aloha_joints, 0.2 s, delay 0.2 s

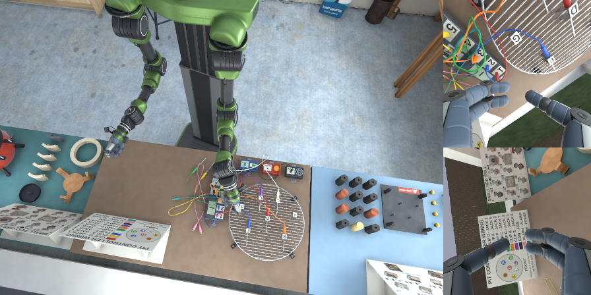R joints -12 -20 121 -69 -17 -121, 550 -199 1112, 81 -15 -57, -58 -7 -81, 22, tips 0 -20 129, 12 20 131, -12 19 131. L joints 20 0 111 -26 -62 -135, 534 434 1040, 31 10 -95, 48 84 25, 23, tips 0 21 130, 12 -19 130, -12 -19 131. Torso joints 778. Base. Camera 814 513 2389, -38 -16 -91, -39 92 0
[0.357, 0.008, 1.935, -0.459, -1.079, -2.361, 0.18, 0.000, 0.021, 0.130, 0.012, -0.019, 0.130, -0.012, -0.019, 0.131, -0.204, -0.343, 2.106, -1.212, -0.292, -2.119, 0.17, 0.000, -0.020, 0.129, 0.012, 0.020, 0.131, -0.012, 0.019, 0.131, 0.778, 0.000, 0.000, 0.000]

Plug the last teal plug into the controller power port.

[0.102, -0.003, 1.845, -0.469, -1.143, -2.310, 0.18, 0.000, 0.021, 0.130, 0.012, -0.019, 0.130, -0.012, -0.019, 0.131, -0.203, -0.343, 2.106, -1.211, -0.291, -2.119, 0.18, 0.000, -0.020, 0.129, 0.012, 0.021, 0.131, -0.012, 0.019, 0.131, 0.778, 0.000, 0.000, 0.000]
